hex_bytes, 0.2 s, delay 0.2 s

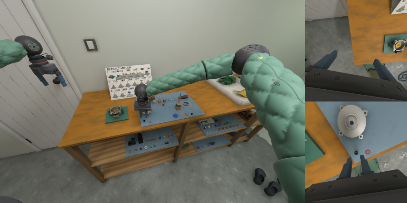R -61 538 503, 0 100 0, 100 0 -2, 26. L -599 311 554, 0 100 0, 100 0 -7, 110. Camera 1460, 0 63 78, 100 0 0

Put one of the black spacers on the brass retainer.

8047FC8C7800800800C3F8047FA806800800800000
